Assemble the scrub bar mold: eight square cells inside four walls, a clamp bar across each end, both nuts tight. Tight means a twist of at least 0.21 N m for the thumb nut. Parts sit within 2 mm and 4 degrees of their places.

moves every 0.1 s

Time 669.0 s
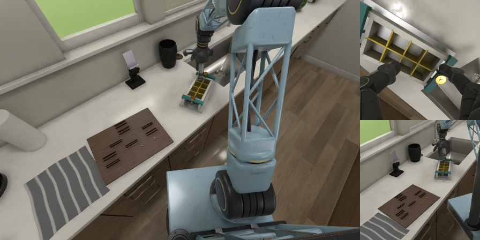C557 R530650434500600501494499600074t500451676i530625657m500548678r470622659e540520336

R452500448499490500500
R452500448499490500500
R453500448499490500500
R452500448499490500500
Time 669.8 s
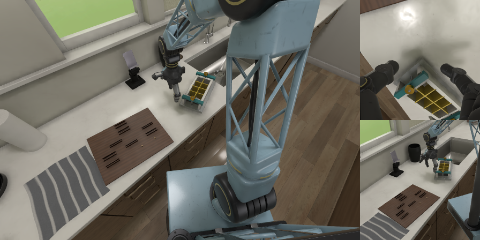C557 R491650392501600501467500594080t500448676i530625657m500550678r470622659e530508312

R452501448499490501500
R452502448499490500500
R453509448499490500500
R453522449499490500500
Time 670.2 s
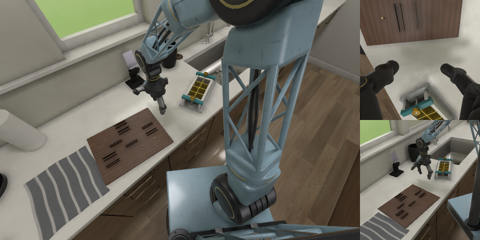C557 R471652372501600500453500589080t500448676i530625657m500550678r470622659e525505304

R456535452499491501500
R461541458500492501500
R471536468500494501500
R483525481
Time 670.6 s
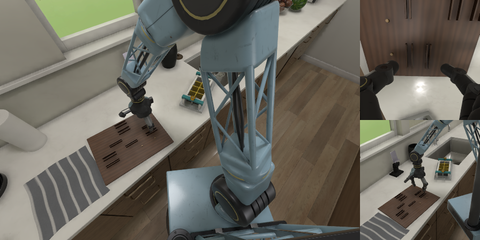C557 R455666354501600500444500583080t500448676i530625657m500550678r470622659e514509308

R493513492
R498505498
R500501500500499500500
hold
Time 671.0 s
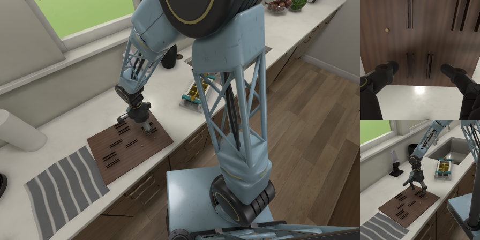C557 R453670352500600500443500582080t500448676i530625657m500550678r470622659e512511309

hold
R500503500
R500507500
R500514500
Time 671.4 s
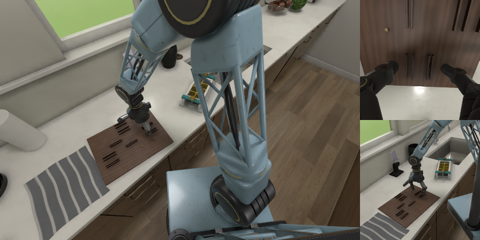C557 R453671352500600500442500582080t500448676i530625657m500550678r470622659e511511310

R500518500
R501516500500499500500
R501511500
R501505500
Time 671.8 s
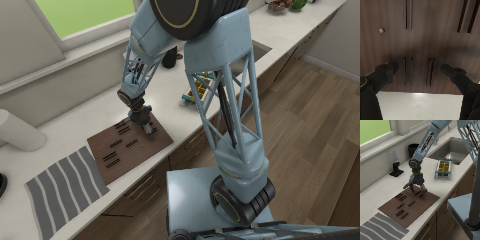C557 R453677352501600500442500581080t500448676i530625657m500550678r470622659e508514313

hold
hold
hold
hold
R500502500
